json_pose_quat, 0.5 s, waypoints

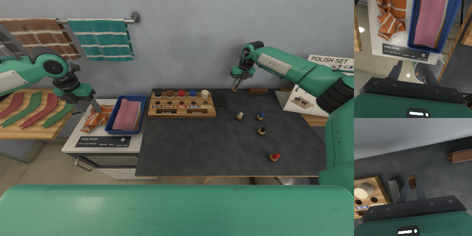R 733 -360 939, 0 0 -100, 0 -100 0, 17. L 478 382 1009, 0 0 -100, 0 -100 0, 58. Base. Head 0 52. Camera 131 1 1394, 61 0 -79, 0 -100 0
{"right": {"position": [0.733, -0.360, 0.939], "rotation": [0.002, 1.000, 0.000, 0.000], "gripper": 0.017}, "left": {"position": [0.478, 0.382, 1.009], "rotation": [0.002, -1.000, -0.001, 0.001], "gripper": 0.058}, "base": [0.000, 0.000, 0.000], "head": [0.002, 0.906]}

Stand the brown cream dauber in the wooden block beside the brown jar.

{"right": {"position": [0.657, -0.211, 0.948], "rotation": [0.000, 1.000, 0.000, -0.001], "gripper": 0.012}, "left": {"position": [0.477, 0.382, 1.009]}}
